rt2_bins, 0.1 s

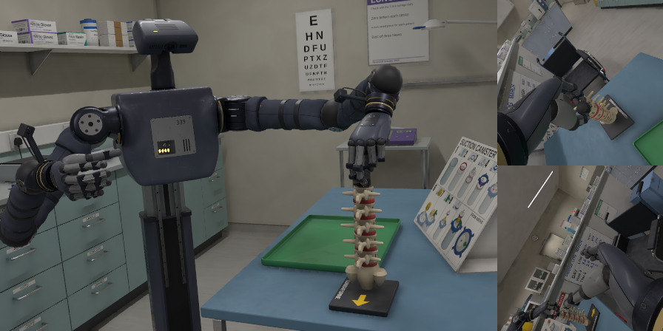R 576 -237 354, 36 92 17, 93 -35 -9, 96, tips 15 -12 123, 21 106 124, 4 106 125, -13 107 122, -28 104 102. L 672 268 264, 0 1 -100, -54 84 1, 23, tips 15 -28 125, 24 -65 125, 6 -66 125, -10 -41 57, -22 -41 51. Camera 1570 -343 492, -92 36 -17, 38 92 -7

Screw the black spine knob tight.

0 128 128 128 128 128 128 0 128 128 128 128 128 128 128 128 128 128 128 128 128 128 128 128 128 128 128 128 124 230 129 132 129 128 126 128 128 126 128 128 128 128 128 128 128
